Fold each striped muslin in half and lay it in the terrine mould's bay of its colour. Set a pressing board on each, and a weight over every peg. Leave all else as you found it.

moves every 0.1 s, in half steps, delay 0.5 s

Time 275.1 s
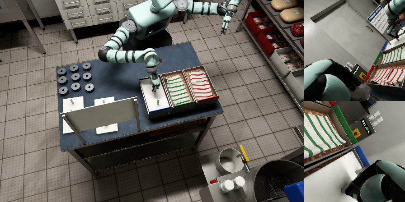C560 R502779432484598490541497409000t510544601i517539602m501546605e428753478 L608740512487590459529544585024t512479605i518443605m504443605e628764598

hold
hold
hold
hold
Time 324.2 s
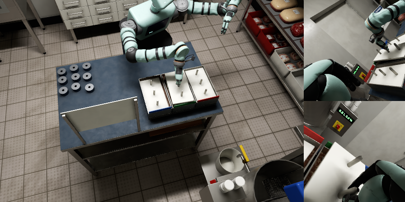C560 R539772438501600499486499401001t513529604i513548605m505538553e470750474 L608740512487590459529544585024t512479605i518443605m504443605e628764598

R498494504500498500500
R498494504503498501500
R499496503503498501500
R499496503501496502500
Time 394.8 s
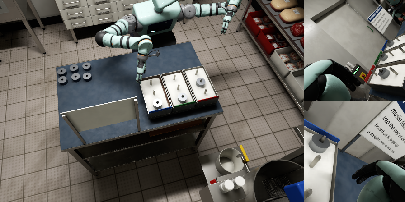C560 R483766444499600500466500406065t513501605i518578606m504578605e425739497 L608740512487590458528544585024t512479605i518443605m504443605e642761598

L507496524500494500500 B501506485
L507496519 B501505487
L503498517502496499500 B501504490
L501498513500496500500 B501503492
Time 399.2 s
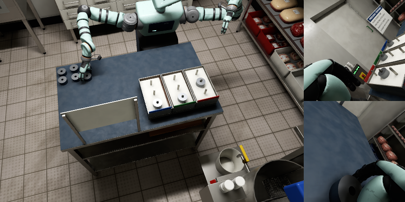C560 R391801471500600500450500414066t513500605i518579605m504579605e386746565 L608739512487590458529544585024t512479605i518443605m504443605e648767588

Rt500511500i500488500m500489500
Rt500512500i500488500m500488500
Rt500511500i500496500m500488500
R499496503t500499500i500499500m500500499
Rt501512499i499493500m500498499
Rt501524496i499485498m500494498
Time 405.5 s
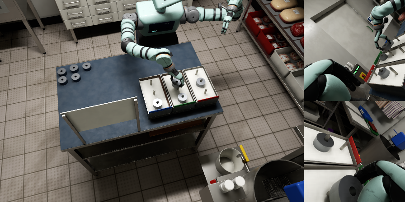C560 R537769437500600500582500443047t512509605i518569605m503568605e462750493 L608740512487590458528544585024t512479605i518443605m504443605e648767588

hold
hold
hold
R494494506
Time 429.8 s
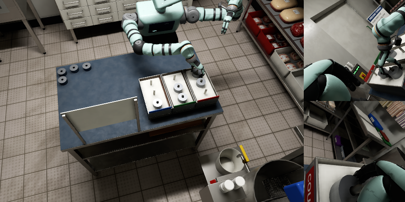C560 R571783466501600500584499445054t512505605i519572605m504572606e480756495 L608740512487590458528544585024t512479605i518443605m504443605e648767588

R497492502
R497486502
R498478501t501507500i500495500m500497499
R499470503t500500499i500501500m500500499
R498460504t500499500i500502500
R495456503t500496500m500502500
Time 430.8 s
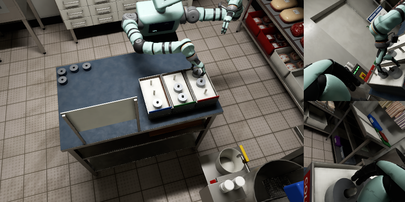C560 R571778466501600500584499445057t513505604i518574606m504575605e481754495 L608740512487590458528544585024t512479605i518443605m504443605e648767588

R432488502500524500500
R422492501500528500500
R418496501500530500500
R418496501503530501500t500499500
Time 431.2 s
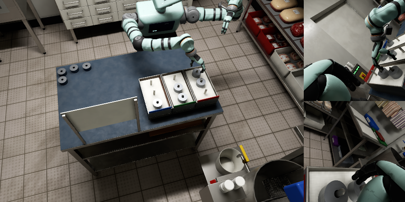C560 R566770466501600500581499441062t513502605i518577606m504576605e478748496 L608740512487590458528544585024t512479605i518443605m504443605e648767588

R419496500503530501500
R418496501501530502500
R418496501501530502500
R418496501501530502500i500501500m500501500
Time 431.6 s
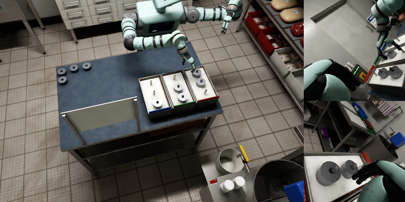C560 R553769466501600499569498427062t513502604i518577606m504577605e467746494 L608740512487590458528544585024t512479605i518443605m504443605e648767588

R418496501501530502500
R418496501501530502500
R419496500501530502500
R419494500500530500500t500499500
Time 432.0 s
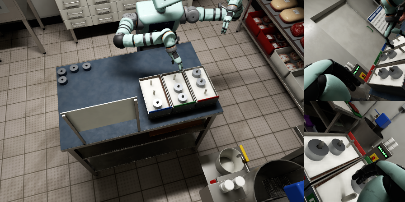C560 R535769466501600499550499413063t512501604i518577606m504577605e451742496 L608740512487590458528544585024t512479605i518443605m504443605e648767588

R418494501500530500500
R418496501501530502500
R419496500501530502500
R419496500501530502500i500501500m500501500
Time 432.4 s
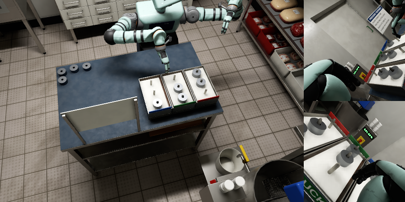C560 R517768465501600499529499404064t512501604i518577606m504578605e438738500 L608740512487590458528544585024t512479605i518443605m504443605e648767588

R419496500501530502500
R419496500501530502500
R419498503501530502500
R419502507501530502500
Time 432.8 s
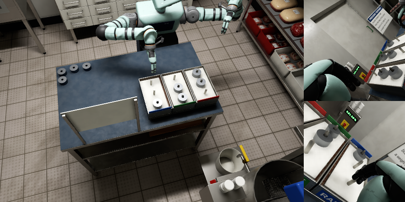C560 R497768465501600499503499400064t512500604i518578606m504578605e423736508 L608740512487590458528544585024t512479605i518443605m504443605e648767588

R418506510500530500500
R416510514500530500500t500499500i500501500
R415512517501530502500
R414516519501530502500m500501500
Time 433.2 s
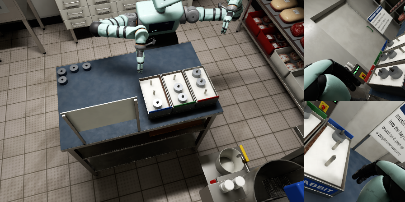C560 R479768465500600500480500402065t512500604i518578606m504578605e413735515 L608740512487590458528544585024t512479605i518443605m504443605e648767588

R414516519501530502500
R414516519500530500500
R416516523500528500500
R417518525501524502500t500499500i500501500
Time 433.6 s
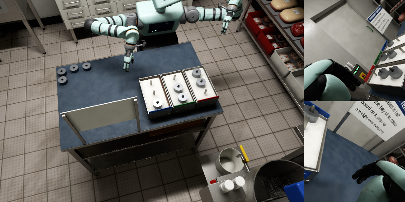C560 R463770468500600499460500408066t512500604i518579606m504578605e406737521 L608740512487590458528544585024t512479605i518443605m504443605e648767588

R416518527501518502500
R417518532501516502500m500501500
R418516534500514500500
R418518534500512500500
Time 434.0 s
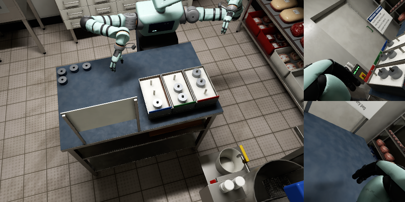C560 R441775472501600499438500421067t512499604i518579606m504579605e394742535 L608740512487590458528544585024t512479605i518443605m504443605e648767588

R419518535501510502500e479530568
R419518535501510502500e484532565
R420518534500510500500e489530562
R420520534500510500500e494528559
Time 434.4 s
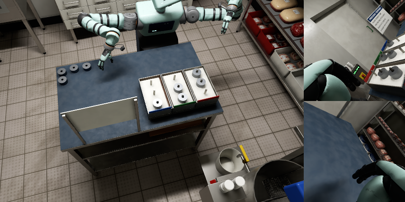C560 R423780479501600500429500430069t512498604i518580606m504580605e387748549 L608739512487590458529544585024t512479605i518443605m504443605e648767588

R427522530501510502500e497526550
R437526527499508503500
R451528519
R464532514500502500500
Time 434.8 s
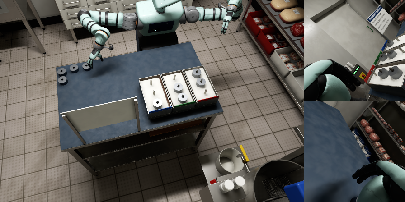C560 R407784485500600500424500435069t512498604i518580606m504580605e384753562 L608739512487590458529544585024t512479605i518443605m504443605e648767588

R475532510
R484532505t500501500i500499500m500499500e500514507
R492528502e499512503
R499520503e500502500
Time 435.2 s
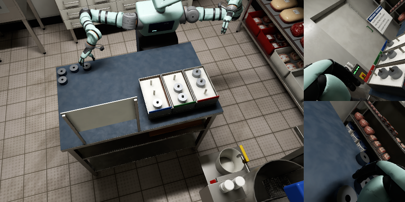C560 R390791492500600499420500440069t512498604i518580606m504580605e384761576 L608739512487590458529544585024t512479605i518443605m504443605e648767588

R501514502e500504496
R501506502e500502496
R499500503
R499498503
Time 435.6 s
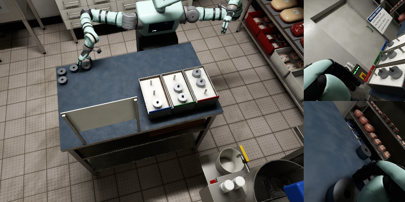C560 R386799493500600500420500440068t512499604i518579606m504580605e384763579 L608739512487590458529544585024t512479605i518443605m504443605e648767588

hold
hold
hold
R501498502
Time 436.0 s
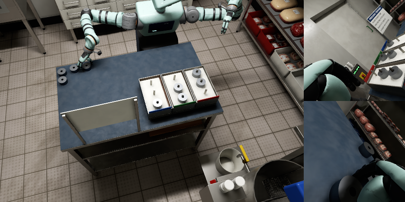C560 R387801493500600500420500440067t512499604i518579606m504579605e384764579 L608740512487590458529544585024t512479605i518443605m504443605e648767588

R503498501
R503498501
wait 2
Rt500503500i500498500m500497500
Rt500508500i500493500m500491500
Rt500512500i500489500m500488500
Rt500512500i500490500m500488500
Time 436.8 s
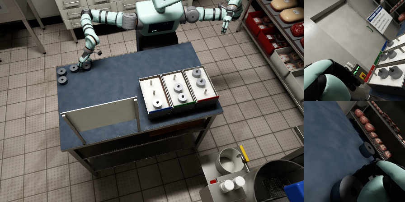C560 R387801493500600500420500440067t512499604i518579606m504579605e384764579 L608739512487590458528544585024t512479605i518443605m504443605e648767588

Rt500506500i500490500m500489500
Rt501509500i500495500m500498500
Rt501522497i499489498m500495498
Rt502532493i499483497m500492497
hold
Rt502531493i499480497m500488498
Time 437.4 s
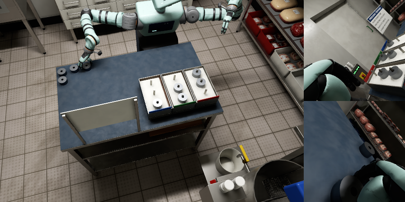C560 R387801492500600500420500440050t513507605i518571606m504569605e384764579 L608739512487590458528544585024t512479605i518443605m504443605e648767588

Rm500487498
hold
hold
R501494502
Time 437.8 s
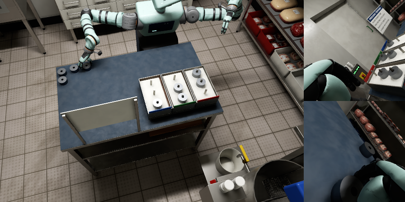C560 R387801492500600500420500440048t513509605i518570605m503569605e384764579 L608739512487590458528544585024t512479605i518443605m504443605e648767588

R501490502
R503482501
R506474499
R515468494
R521460488
R530460480
R539464471500498500500e498478448
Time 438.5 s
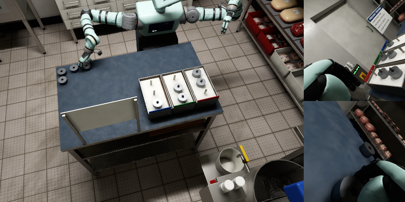C560 R387801492500600500420500440048t513509605i518570605m503569605e384763579 L608739512487590458529544585024t512479605i518443605m504443605e648767588

R550468462500496500500e500476436
R556470456e505468428
R561472453500498500500e511464422
R566474450500496500500
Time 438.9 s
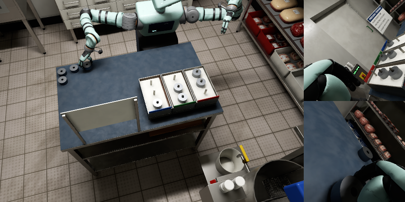C560 R390794490500600500420500440048t513509605i518570605m503569605e384759574 L608739512487590458529544585024t512479605i518443605m504443605e648767588

R568472449t501531492m501488497
R566472450498498501500
R564472451498496501500
R564474451
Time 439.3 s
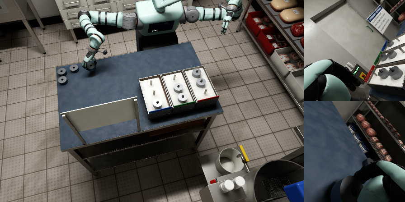C560 R400789482500600500421500439048t513509605i518570605m503569605e384755563 L608739512487590458528544585024t512479605i518443605m504443605e648767588

R566474450499496498500
R566474450499494498500
R567474452498494501500
R568474454498494501500e555474439
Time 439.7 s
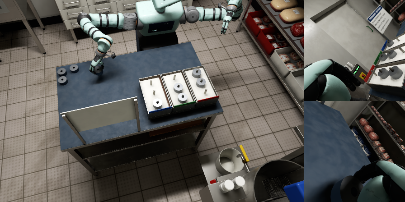C560 R416784469499600500422500437048t512509605i518570605m503569605e390746542 L608739512487590458528544585024t512479605i518443605m504443605e648767588

R570474457499492498500
R570474457499492498500
R571476459498490501500
R572476461498488501500
